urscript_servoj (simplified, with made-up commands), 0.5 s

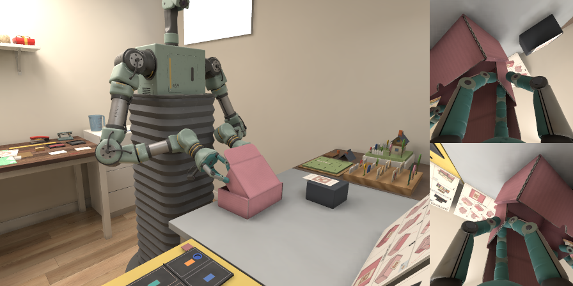R joints 11 26 -56 121 -7 -81 -6, 467 -96 913, 89 9 -45, -11 99 -2, 0, tips 0 -10 146, 6 5 146, -6 4 145. L joints 11 26 -57 121 -7 -83 -5, 464 96 911, 89 -6 -46, 9 100 3, 17, tips 0 18 146, 13 -9 147, -14 -8 146. Torso joints 490. Base. Camera 1034 -722 1236, -69 69 -22, 70 71 1
right: servoj([0.1837, 0.4622, -0.9814, 2.1039, -0.1233, -1.4062, -0.1131])
right: rq_move(255)
right: set_thumb([0.000, -0.010, 0.146])
right: set_index([0.006, 0.005, 0.146])
right: set_middle([-0.006, 0.004, 0.145])
left: servoj([0.1890, 0.4568, -1.0010, 2.1037, -0.1223, -1.4533, -0.0817])
left: rq_move(224)
left: set_thumb([0.000, 0.018, 0.146])
left: set_index([0.013, -0.009, 0.147])
left: set_middle([-0.014, -0.008, 0.146])
set_torso([0.490])
set_base([0.000, 0.000, 0.0000])

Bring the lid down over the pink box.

right: servoj([0.1856, 0.4617, -0.9814, 2.0994, -0.1171, -1.4066, -0.1150])
right: set_thumb([0.001, 0.000, 0.142])
right: set_index([-0.004, -0.002, 0.140])
right: set_middle([0.003, -0.003, 0.139])
left: servoj([0.1298, 0.4742, -0.9926, 2.2196, -0.1191, -1.5287, -0.0971])
left: rq_move(219)
left: set_thumb([0.000, 0.018, 0.147])
left: set_index([0.015, -0.009, 0.146])
left: set_middle([-0.015, -0.009, 0.146])
